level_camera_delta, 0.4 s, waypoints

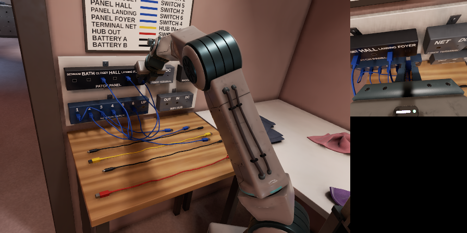R -103 301 910, -34 71 61, 88 1 48, 14. Base. Camera 555, 5 45 89, 99 -11 0

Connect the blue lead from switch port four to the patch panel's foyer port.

R498502502501499500486 B500500500
